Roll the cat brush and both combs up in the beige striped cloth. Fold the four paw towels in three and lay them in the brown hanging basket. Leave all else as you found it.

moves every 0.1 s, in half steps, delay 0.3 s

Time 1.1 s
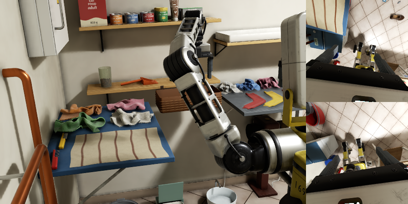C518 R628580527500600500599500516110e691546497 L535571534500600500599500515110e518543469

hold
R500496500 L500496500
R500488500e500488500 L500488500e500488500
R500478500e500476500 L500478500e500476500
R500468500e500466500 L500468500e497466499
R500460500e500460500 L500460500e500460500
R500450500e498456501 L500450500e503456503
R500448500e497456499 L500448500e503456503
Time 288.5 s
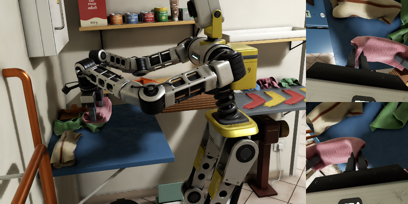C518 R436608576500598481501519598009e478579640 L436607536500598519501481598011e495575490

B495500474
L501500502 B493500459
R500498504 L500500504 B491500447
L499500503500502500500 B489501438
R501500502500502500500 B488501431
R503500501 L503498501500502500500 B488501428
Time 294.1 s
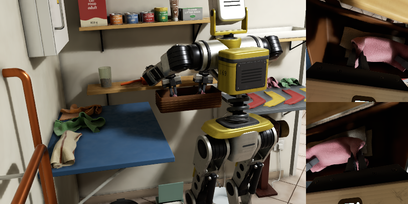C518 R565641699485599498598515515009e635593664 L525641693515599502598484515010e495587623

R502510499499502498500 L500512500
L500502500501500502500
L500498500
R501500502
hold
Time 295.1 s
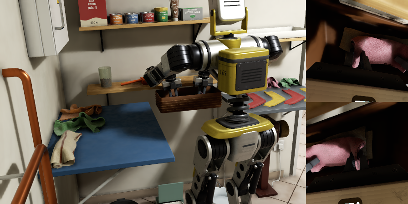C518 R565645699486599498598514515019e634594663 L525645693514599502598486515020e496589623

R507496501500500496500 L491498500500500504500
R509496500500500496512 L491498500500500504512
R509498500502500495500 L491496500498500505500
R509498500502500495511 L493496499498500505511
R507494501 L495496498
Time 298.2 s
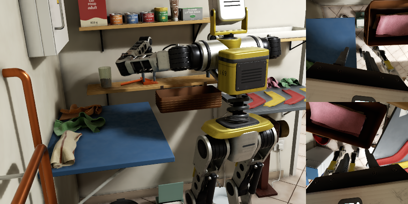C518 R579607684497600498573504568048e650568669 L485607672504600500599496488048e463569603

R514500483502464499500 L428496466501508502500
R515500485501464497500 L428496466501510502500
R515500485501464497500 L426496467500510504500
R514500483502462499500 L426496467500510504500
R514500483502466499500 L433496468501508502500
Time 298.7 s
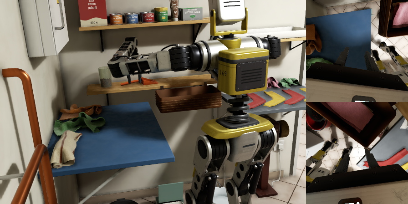C518 R582607680498600499548502588048e653568669 L467606663502600500598498480048e457568594

R509500491502480499500 L458498479501506502500
hold
hold
R500500500
L497502499
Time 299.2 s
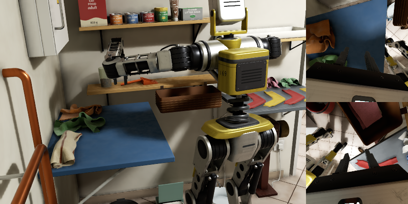C518 R586607676500600500520500598048e656568667 L450605655500600500596500472048e453566585

L491504495498514505500e498490495
L484508489498528510500e495490489
L482508488497532512500
L481510487497534512500
L481510487498534514500
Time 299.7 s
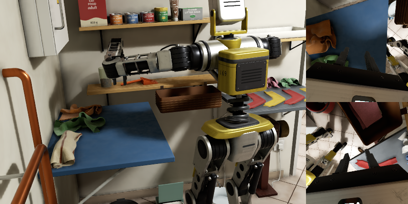C518 R586607676500600500520500598048e656567667 L449606655498600500595502468048e453566584

L481510487498534514500
L480510489499534512500
L480510489499534512500
L481510487497534512500
L481510487497534512500
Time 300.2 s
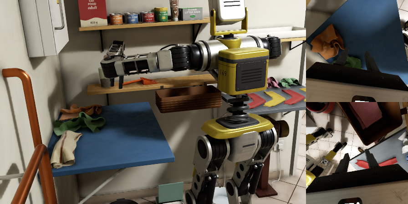C518 R586607676500600500520500598048e656567667 L444608651486599500579511440048e452565580

L480510489497532512500
L480508489498532514500
L482508488498534514500
L482510488499534512500
L481510491499534512500
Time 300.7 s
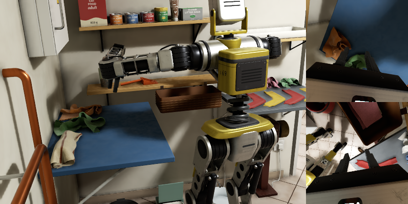C518 R586607676500600500520500598048e656567667 L438611648474596504552517416048e450565573

L483510490497534512500
L482508488498532514500
L483510490498532514497
L482514493497534512497
L483518497497536512500
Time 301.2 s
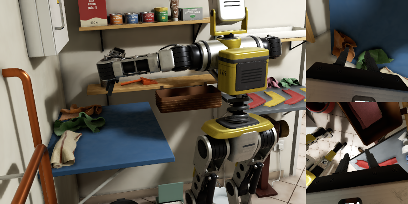C518 R586607676500600500520500598048e656567667 L434613645466593511523520405048e449565567

L484520498499536513500
L484520498499536513500
L484522498497536512500
L486522498497534512496
L486520498498534514500
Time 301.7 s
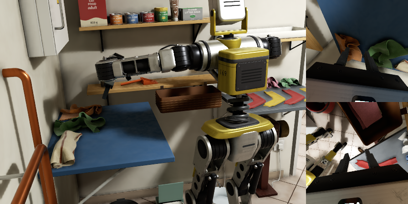C518 R586607676500600500520500598048e656567667 L429617644459589521489518402045e449564560

L486520498498536514500
L486520498498536514500
L484520498498534514496
L487520499499534512500
L486522498497536512500
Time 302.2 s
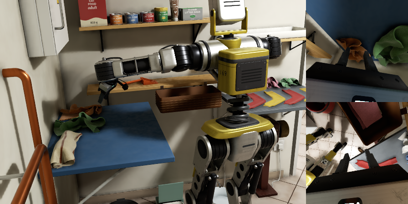C518 R586607676500600500520500598048e656567667 L425623643457584533456512411041e450563554

L486522498498536514500
L488520497499532513500
L493512499499520507500
hold
hold
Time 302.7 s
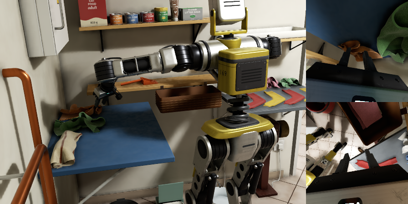C518 R586607676500600500520500598048e656567667 L421629643460580545428503431037e450563550

hold
L494510507500500500497
L490520513
L489526516
L487524515
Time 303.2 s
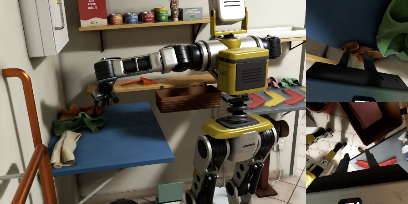C518 R586607676500600500520500598048e656567667 L420630643461579548422500437037e450563549

L488524516
L487526515
L489526514500500500497
L489524514
L493514510
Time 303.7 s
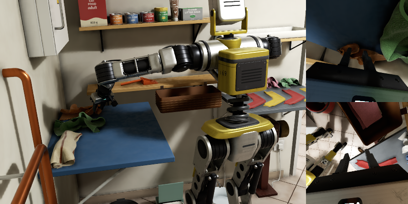C518 R586607676500600500520500598048e656567667 L417636647462579548422500438034e450566554

hold
hold
L499498498500500500493
hold
L500500500
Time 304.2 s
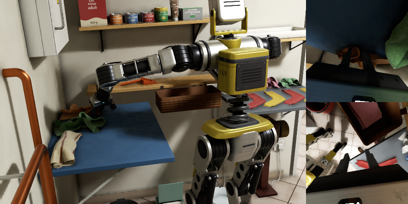C518 R586607676500600500520500598048e656567667 L415641649462579548422500438031e450569558

L500500500500500500492e499492503
hold
hold
hold
L500500500500500500493
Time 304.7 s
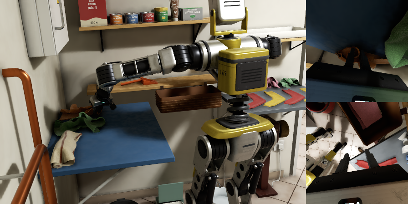C518 R586607676500600500520500598048e656567667 L415641649462579548422500438016e450569558

hold
L500500500500500500497
hold
hold
hold
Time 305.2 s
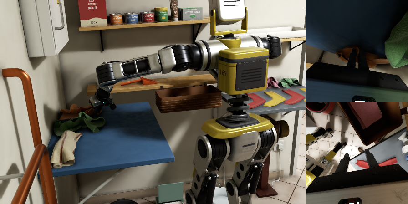C518 R586607676500600500520500598048e656567667 L415641649462579548422500438008e450568558

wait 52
L521492502502488495500
L541482504503474488500
L549476507504468485500
L548476505504468485500
L545484504504470485500
L542490501502470486500
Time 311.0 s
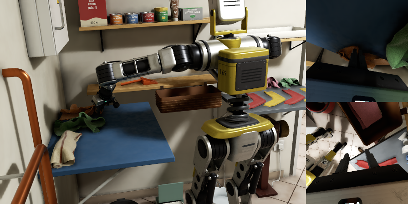C518 R586607676500600500520500598048e656567667 L419639650461580545428504431004e450568558

L542494501502470486500
L542494501505472487500
L543494498505472487500
L543494498502470486500
L544494500502470486500
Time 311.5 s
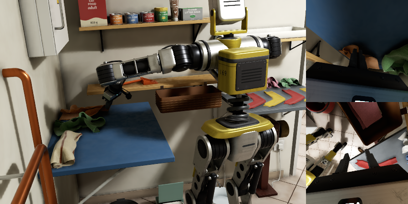C518 R586607676500600500520500598048e656567667 L431635650460584537452515413003e450569561

L542494501502472486500
L541494499502472486500
L542494497504470485500
L544496491504470485500
L546498484502470486500
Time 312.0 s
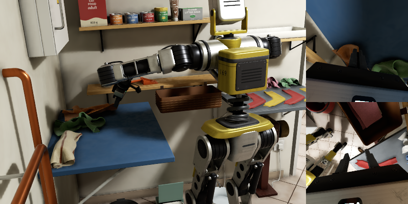C518 R586607676500600500520500598048e656567667 L443633650462588529479523405003e450570565

L547498482502470486500
L547496482504468485500
L547496482504468485500
L546498480504468485500
L547498482504470485500
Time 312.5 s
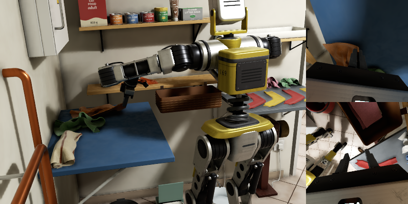C518 R586607676500600500520500598048e656567667 L455632647467592522510527404003e451572567

L546498480502470486500
L536498469502472486500
L524500456503476488500
L519500450502480490500
L519500450502480490500
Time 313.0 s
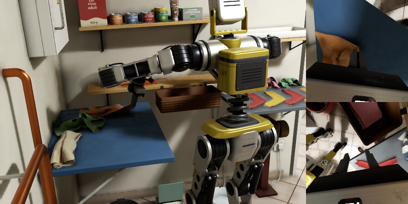C518 R586607676500600500520500598048e656567667 L467631642474595517541527413003e451573567

L519500450501480488500
L518500451502480490500
L518500451502480490500
L517500455502480490500
L512500473501488493500
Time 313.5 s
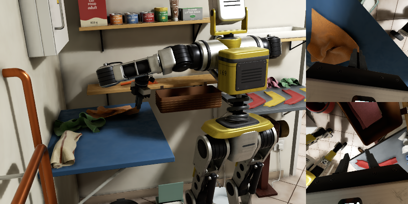C518 R586607676500600500520500598048e656567667 L473631629481597515560524424003e450569558

L504500489
hold
hold
hold
hold
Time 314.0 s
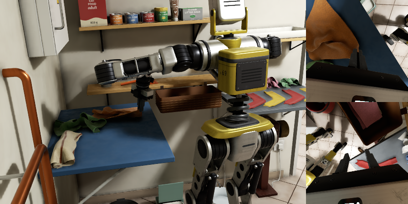C518 R586607676500600500520500598048e656567667 L477631620485598515571521433003e450565550

hold
L501500502
B500500501
R498500501500498500500
R497500499 L501500502 B500500503
R497500499 L502500504 B500500504
R496500500 L502500504 B500500505
L502500505 B500500506
R496500502500498500500 L503500507500502500500 B500500507
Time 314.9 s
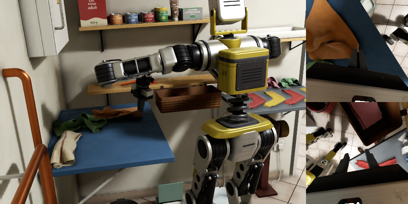C518 R585607676500600500519500598048e655567668 L477631620485598514571521433003e450565550

R496500502 L503500507 B500500508
R496500500 L504500509500502500500 B500500510
R496500500 L505500511500504500500 B500500511
R496500500 L506500513500504500500 B500500511
R497500499500498500500 L508500514500504500500 B500500512
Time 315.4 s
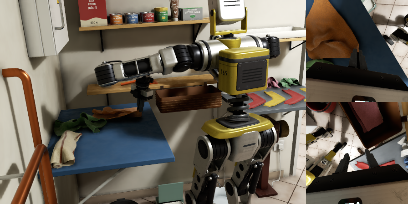C518 R581607676500600500515500599048e651567671 L476631619485598514572521434003e451567548

R497500499 L510500517500504500500 B500500513
R496500500 L508500518500504500500e498506521 B500500515
L508500518500506500500e499506522 B500500516
R497500499 L509500520500506500500e499508522 B500500516
R497500499 L512500521500506500500 B500500517
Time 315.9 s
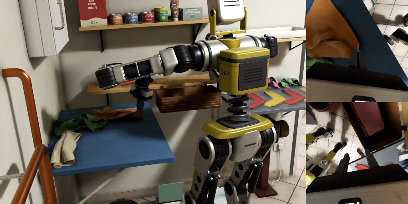C518 R576607676500600500510500599048e647567673 L476631618485598514573521434003e451569547

R497500499500498500500 L512500523500506500500 B500500518
R497502499 L512500523500506500500 B500500519
R498500501 L511500526500506500500 B500500519
R498500501 L512500527500508500500 B500500520
R498500501 L514500527500508500500 B500500521
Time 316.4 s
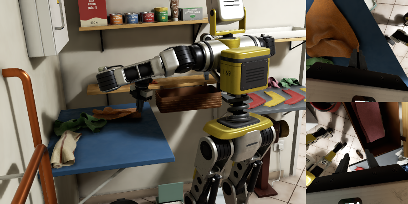C518 R568607675500600500504500600048e639567677 L476631617485598514573520435003e452572545

R497500499 L514500527500508500500 B500500521
R497500499 L513500529500508500500 B500500522
R497500499500498500500 L514500531500508500500 B500500522
L516500530500508500500 B500500523
R498500501 L516500532500508500500 B500500523
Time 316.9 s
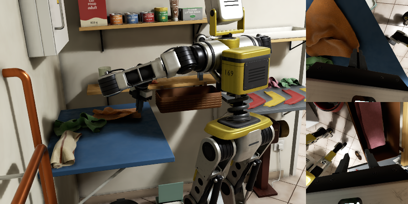C518 R560608674500600500496500600048e630567682 L475631616485598513573520435003e454575543

R498500501 L515500533500508500500 B500500524
R497500499 L515500533500510500500 B500500524
L516500532500510500500 B500500525
L517500534502510499500 B500500525
L518500536502508499500 B500500525
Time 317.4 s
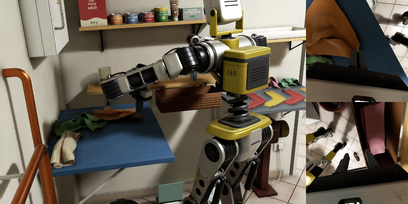C518 R550608672500600500486500599048e619567686 L475631616485598513574520436003e457579542

L518500536500510500500 B500500525
L516500537501510502500 B500500525
L516500537501510502500 B500500525
L515500535500510500500 B500500525
R498500501 L517500534500510500500 B500500525
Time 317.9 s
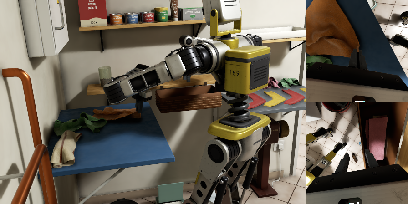C518 R540608668500600500477500597048e608568689 L475631616485598513574520436003e460581540

L518500536500510500500 B500500525
L518500536500510500500 B500500525
L516500537500508500500 B500500525
R502500499 L516500537500508500500 B500500524
L518498536500510500500 B500500524
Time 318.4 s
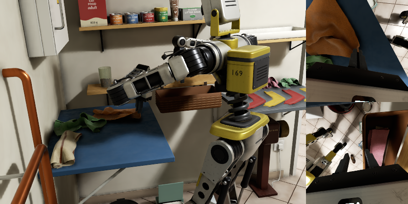C518 R531608664500600500468500595048e596568691 L475631615484598514574521436003e464583539

L517498534500510500500 B500500524
L515500533502510499500e501496532 B500500523
R501500502 L515502533502510499500 B500500522
L517500534500508500500 B500500522
L516498532500508500500 B500500522
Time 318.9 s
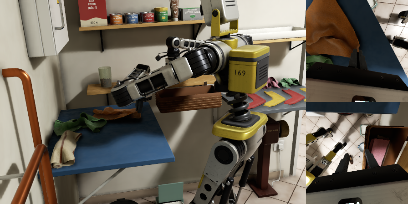C518 R522608659500600500459500591048e585568692 L475631616484598513574521436003e467584538

R502500499 L514500531500508500500 B500500522
R502500499 L514500531500508500500 B500500521
R503500501 L514500531500508500500 B500500520
R503500503 L516500530500510500500 B500500519
R503500503500502500500 L515500528500508500500 B500500518
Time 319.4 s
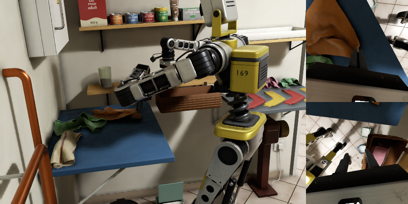C518 R515608654500600500452500587048e575568692 L475631616484598514574521436003e471584537

L513500529500508500500 B500500517
R501500502 L512500527500508500500 B500500516
R501500502 L513500525500506500500 B500500516
R503500501 L510500524500506500500 B500500515
R503500501 L510500522500506500500 B500500514
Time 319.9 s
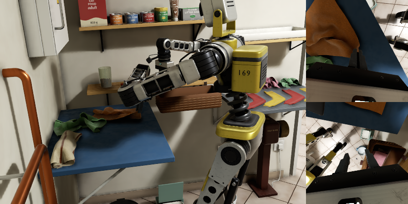C518 R510608650500600500446500584048e567568692 L475631616484598513574521435003e474584538

R502500504500502500500 L512500521502506499500 B500500513
R502500504 L511500519500506500500 B500500512
R503500501 L508500518500504500500 B500500511
R503500501 L508500518500504500500 B500500510
R503500503 L507500516500504500500 B500500509
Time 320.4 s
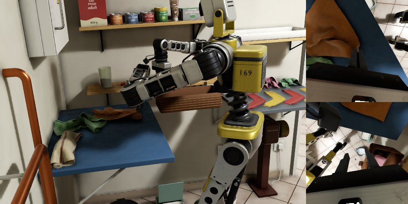C518 R506608647500600500442500581048e561568691 L475631617485598514573521435003e477584538

R503500503500502500500 L506500515500504500500 B500500508
L506500513500504500500 B500500507
R501500502 L507500512 B500500506
R503500503 L507498510500502500500 B500500504
R504500505 L503498507500502500500 B500500503
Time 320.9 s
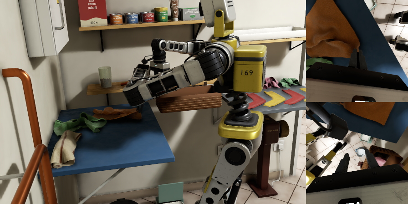C518 R504608644500600500440500580048e557568691 L476631618485598513573520435003e479584539

R503500503500502500500 L503500507 B500500502
R502500504 L502500505500502500500
R502500504 L502500504
L502500504
hold
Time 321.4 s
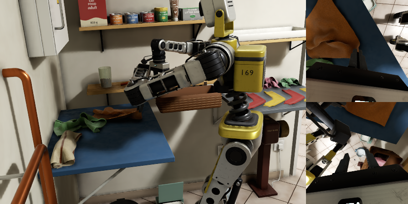C518 R503608644500600500439500579048e556568691 L476631619485598514572520434003e480583539

hold
R498500501500498500500 L500500500
R490504507500484500500
R480510513500470500500
R474512516500464500500
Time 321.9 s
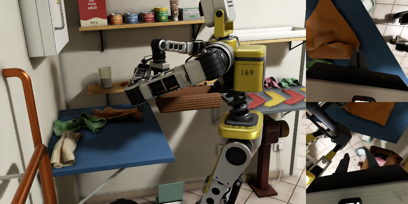C518 R504608645500600500440500580048e557568691 L477631619485598514572520434003e480583540

R472512517501464502500
R472512517501464502500
R474512516500464500503
R474512516500462500500
R475512518501462502500
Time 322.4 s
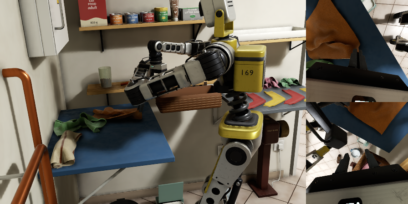C518 R498610648500600500422499562048e555568690 L477631620485598514572520434003e480583540

R475510518499464503500
R474510516499464503500
R474512516501464502500
R474512516500464500500
R474512516500464500500
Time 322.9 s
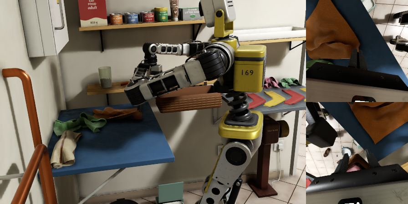C518 R491613653499600499404499529051e553569689 L477631620485598514572520434003e480583540

R474510516501462502500
R474510516501462502500
R474512516501464502500
R478520514501462502500
R481528513501460502500
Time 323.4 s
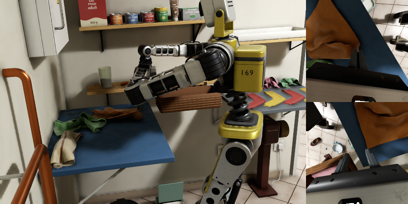C518 R484616656498600499400498498051e550569687 L477631620485598514572520434003e480583540

R483532512500462500500
R483532510500462500500
R483532510501460502500e490502493
R483532510499460503500
R481530513499462503500
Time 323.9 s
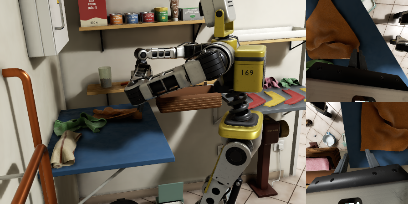C518 R479622660498600499407498463051e548571685 L477631619485598514572520434003e480583540

R483532512500462500500
R483532510501460502500
R484530509501464502500
R490518507500478500500
R496506502500492500500
